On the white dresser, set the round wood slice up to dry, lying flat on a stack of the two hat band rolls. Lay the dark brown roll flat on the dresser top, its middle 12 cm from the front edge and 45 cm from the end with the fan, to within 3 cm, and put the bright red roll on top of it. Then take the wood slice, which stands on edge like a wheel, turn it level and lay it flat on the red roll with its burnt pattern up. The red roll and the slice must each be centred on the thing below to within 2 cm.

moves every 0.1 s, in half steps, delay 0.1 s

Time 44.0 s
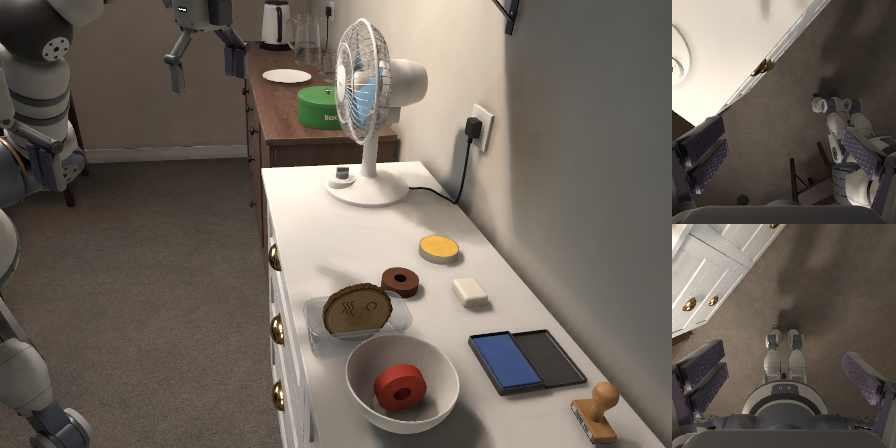C531 R411571368500600500445500416120e358539336 L450563462500600500446500416120e405535422

hold
L502502500
L504508503501498504500
L509518506506494511500e512502504
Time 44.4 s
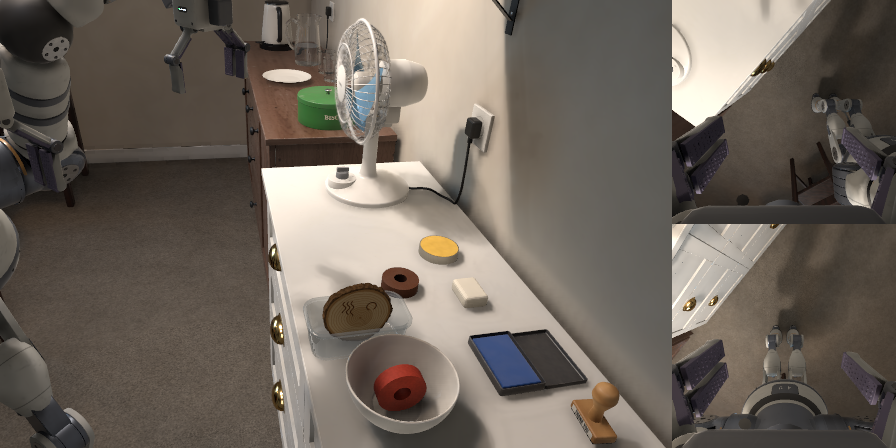C531 R411571368500600500445500416120e358539336 L450563462500600500446500416120e405535422

L517530511512488516500e517504509
L524542516515486521500e524506512
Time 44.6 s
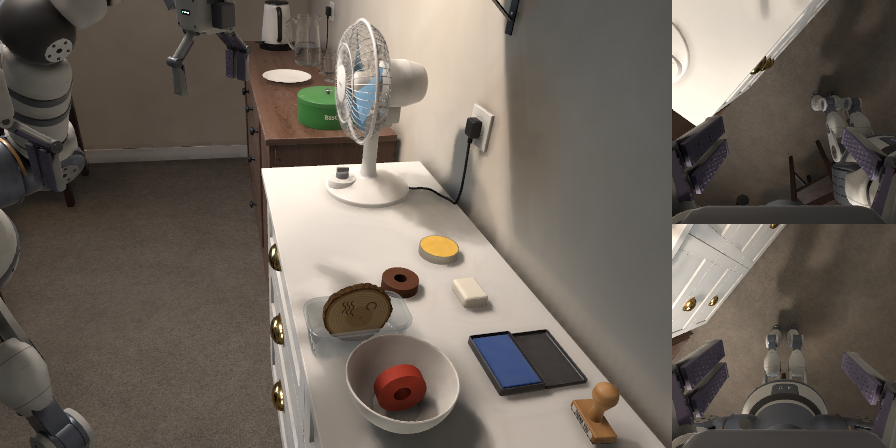C531 R411571368500600500445500416120e358539336 L451564462497600502447500415120e406536422

L527554519520484526500e534512514
L535564520526482526500e540512516
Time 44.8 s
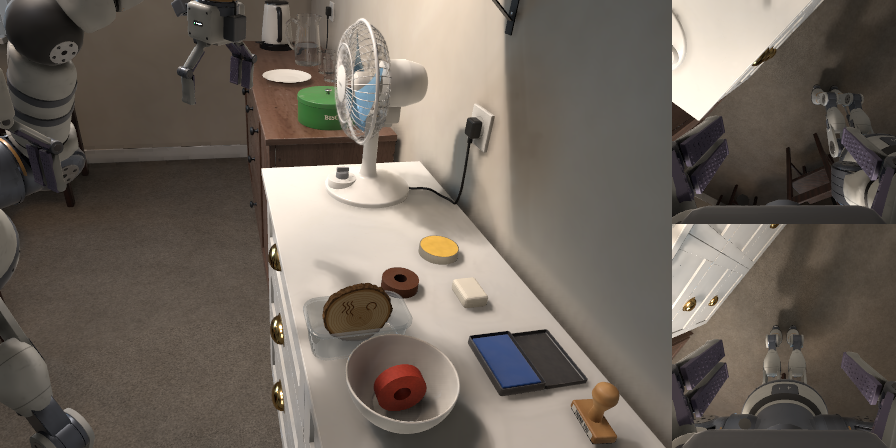C531 R411572368500600500445500416120e358540335 L453568464489599506451501413120e409536423

L543572521530482525500e544518519
L551578520535486522500e547522522
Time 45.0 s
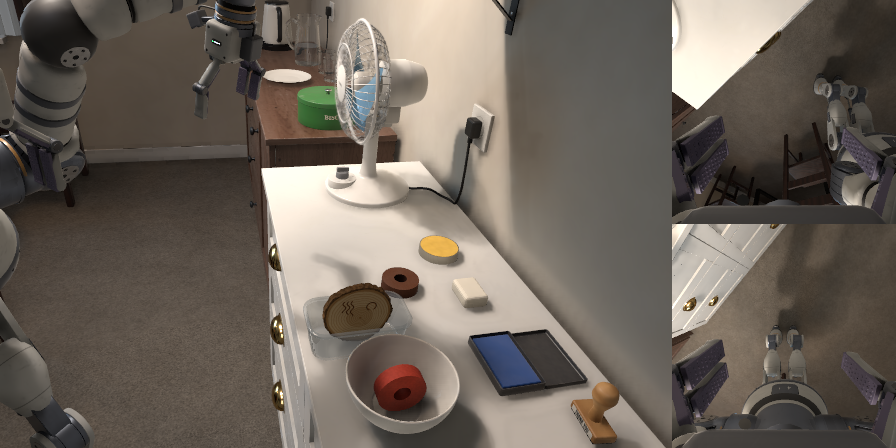C531 R411571368500600500445500416120e358539336 L457575466479597514457504410120e413538425

L558586515538490516500e549524524
L568590507539494506500e547526526
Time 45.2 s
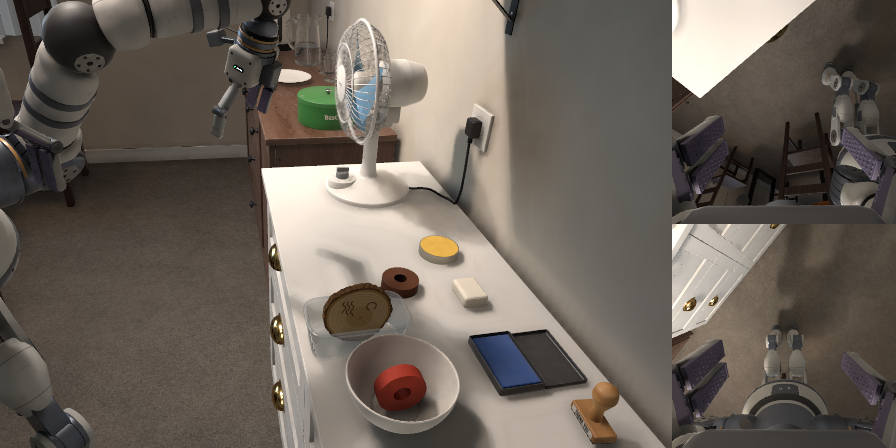C531 R411571368500600500445500416120e358539335 L462583468470592524461511408120e418540427

L577594498537498496500e546528528
L585598487532500487500e548534528
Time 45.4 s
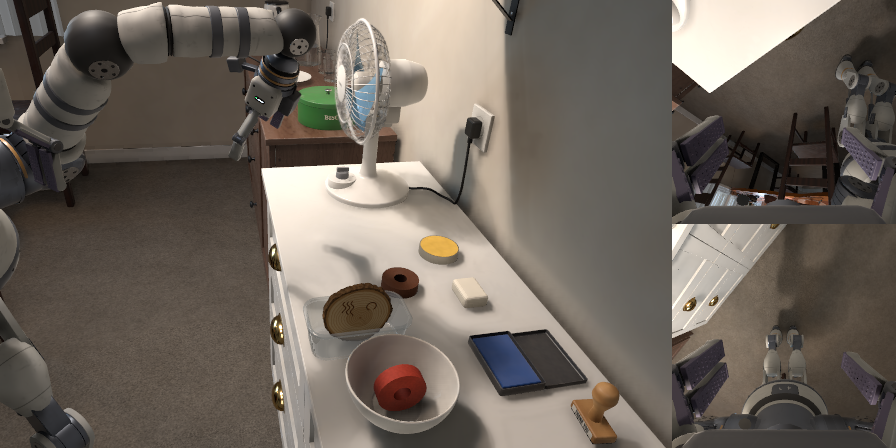C531 R411571368500600500445500416120e358539335 L468591469465587535463522410120e423543430

L592598472524502476500e546532530
L596596457516502464500e541532533
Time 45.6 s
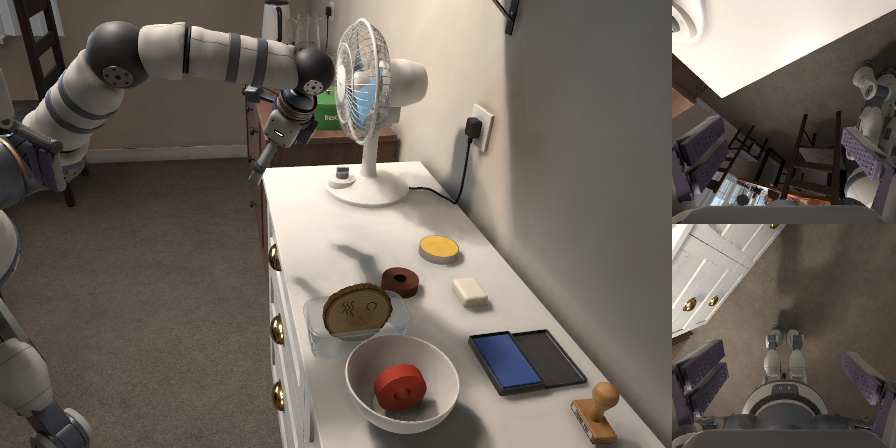C531 R411571368500600500445500416120e358539336 L477601468468583546464534413120e429546433

L601590441505502454500e537532534
L598578431494498450500e533532534
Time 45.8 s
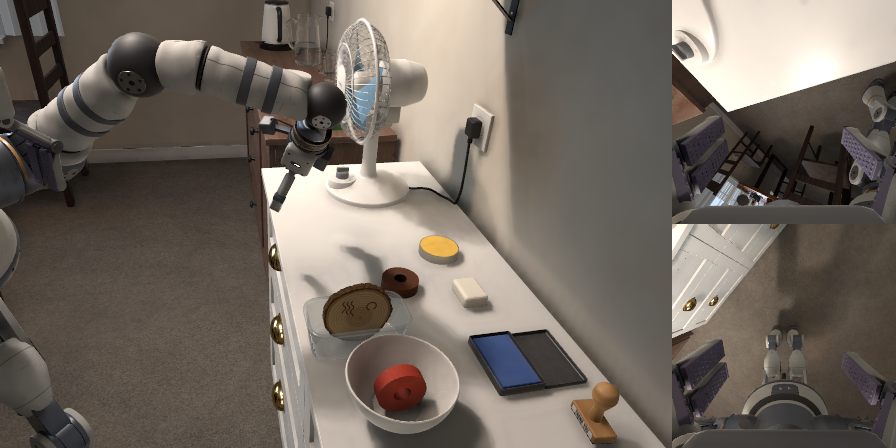C531 R411571368500600500445500416120e358539335 L486611464477582552468544416120e433550436

L597564422484492447500e529530535
L594548418477488444500e527526537
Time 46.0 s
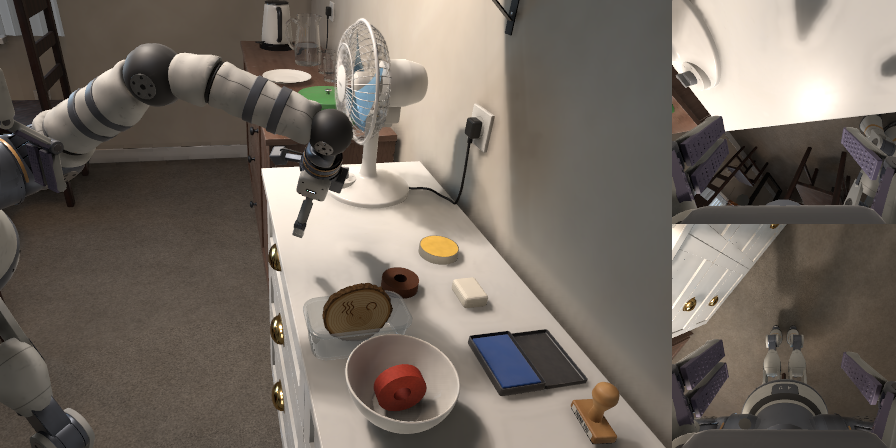C531 R411571368500600500445500416120e358540336 L496619458490585551476548416120e437554439

L590532417470484445500e520524538
L585514424466480448500e519524533
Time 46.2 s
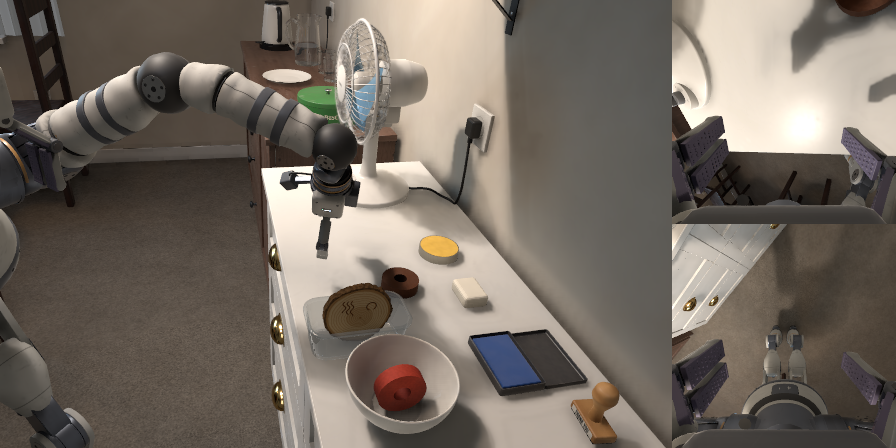C531 R411571368500600500445500416120e358539336 L505625449504589545488545412120e440558442

L577500433463476452500e515520535
L569490446462476458500e511516534
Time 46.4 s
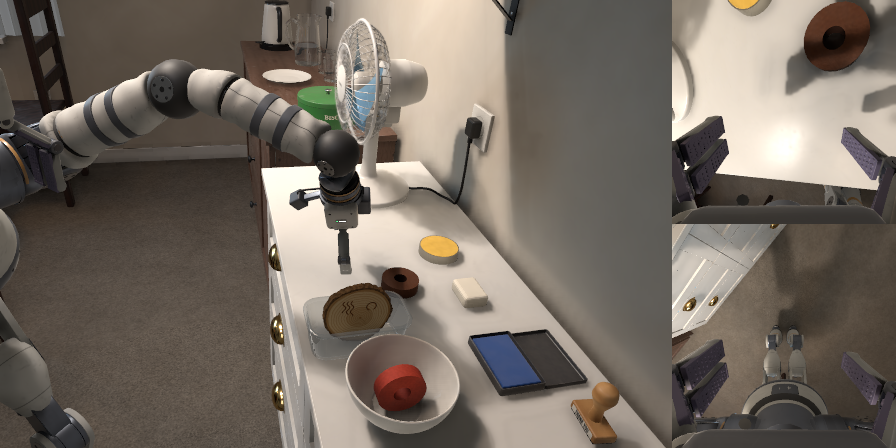C531 R411571368500600500445500416120e358539335 L514627441517592536502536407120e442561445

L560484457465478464500e507514532
L549480469470482471500e508512528
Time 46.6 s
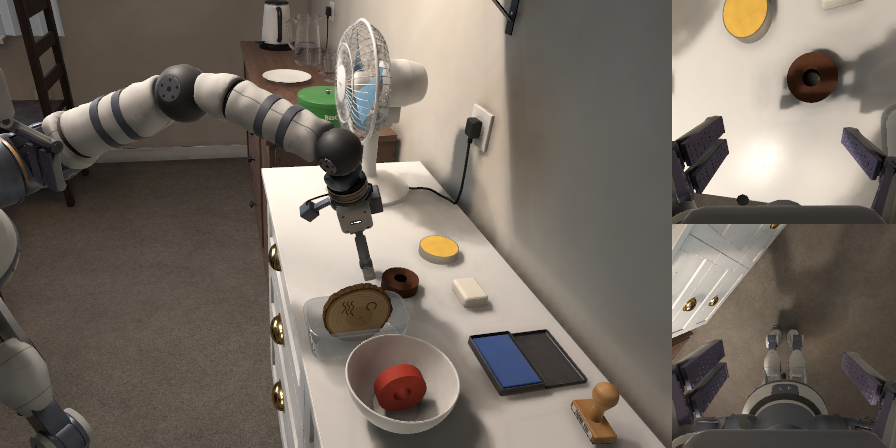C531 R411571368500600500445500416120e358539336 L521626436528592527515523404120e444563448

L538482478476484476500e504506523
L529484486480488483500e503504519
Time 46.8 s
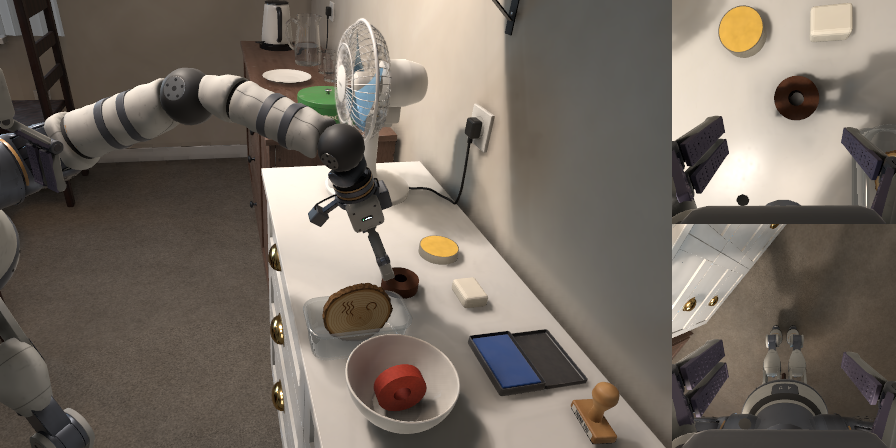C531 R411571368500600500445500416120e358540336 L526624432535592519524511404120e445565450

L517492493489494490500
L509494497495498495500
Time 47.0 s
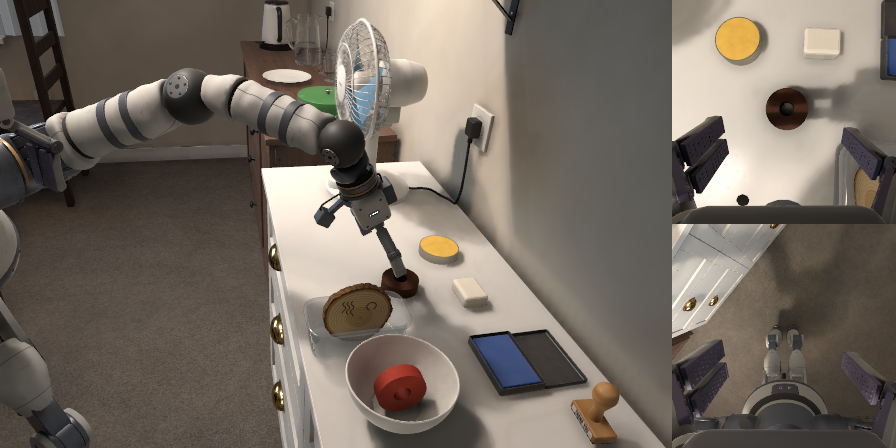C531 R411571368500600500445500416120e358540336 L529623431540590515529503404120e445565452

hold
hold
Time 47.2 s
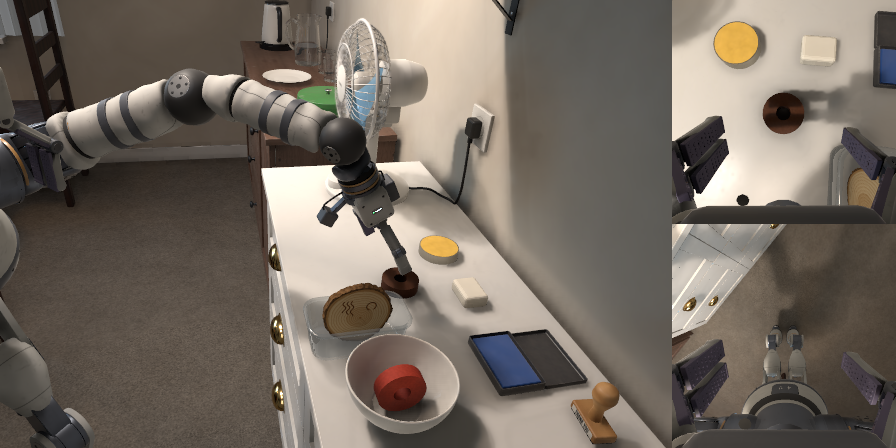C531 R411571368500600500445500416120e358539336 L530622431542590513530500405120e445566452

L506512503500500500477
L511528506500500500474
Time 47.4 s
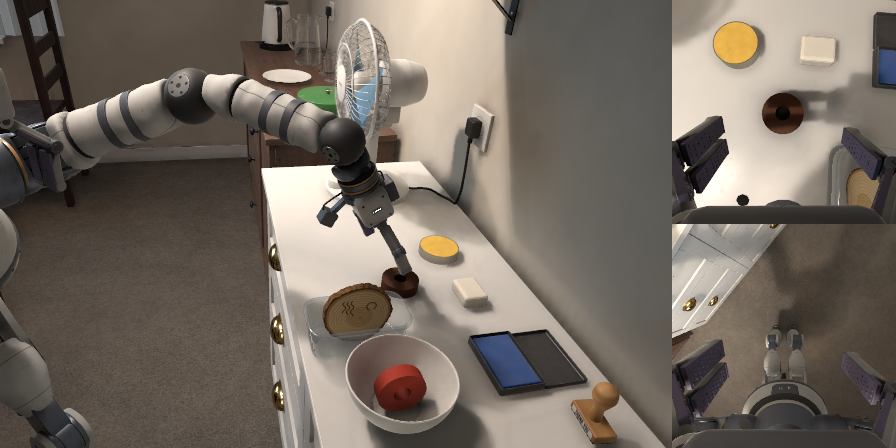C531 R411571368500600500445500416120e358539336 L530622430542590513530500405120e445565453

L519546509
L523552510
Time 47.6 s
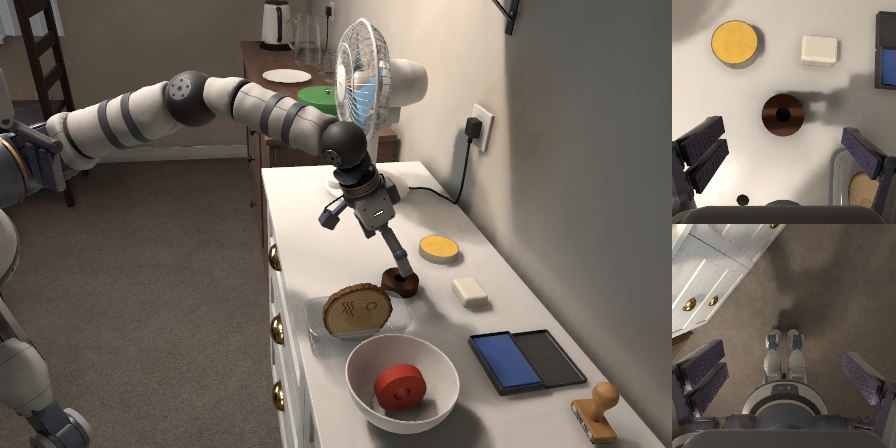C531 R411571368500600500445500416120e358539336 L531624431542590513530500405120e446567452

L523552508
L521544505
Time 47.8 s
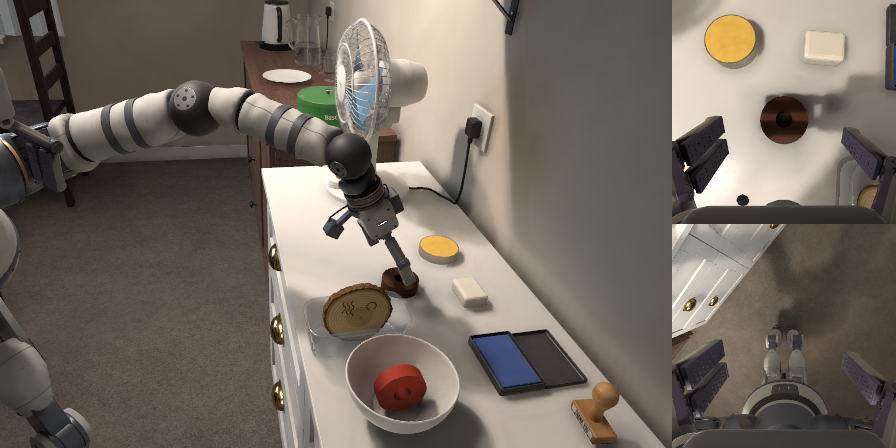C531 R411571368500600500445500416120e358539336 L533630432542590513530500405117e447571451

L518534503
L512526502
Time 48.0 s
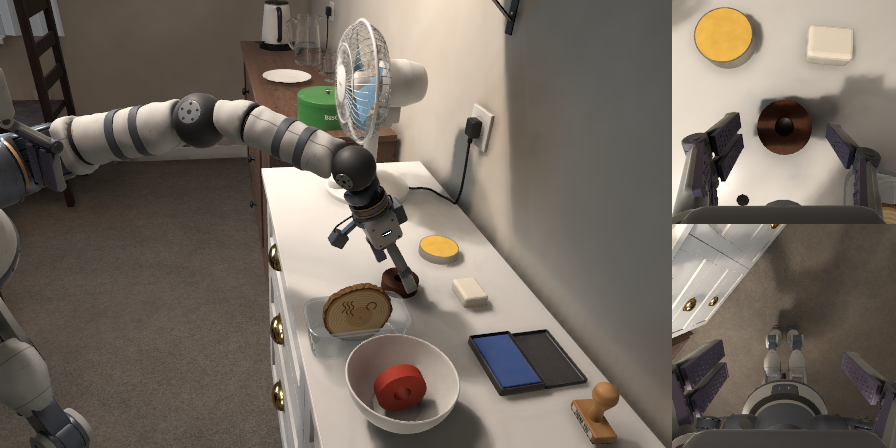C531 R411571368500600500445500416120e358539336 L535634433541590513530500405094e449576449

L506514501
L504504503
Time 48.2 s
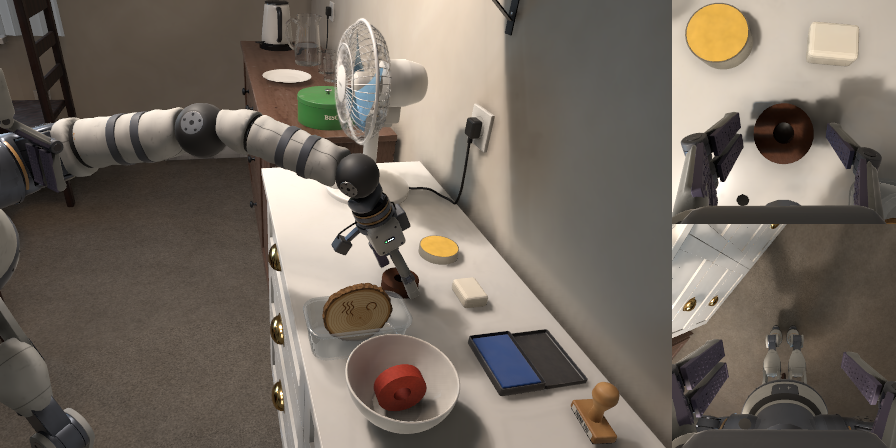C531 R411571368500600500445500416120e358539336 L537637433542590513530500405094e449579448

hold
L500500500502500500463
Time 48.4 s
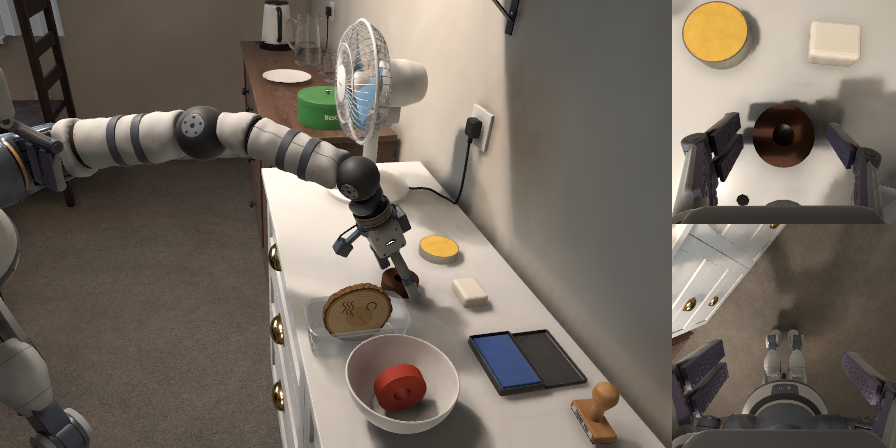C531 R411571368500600500445500416120e358539336 L537638433542590513530500405094e449579448

hold
hold
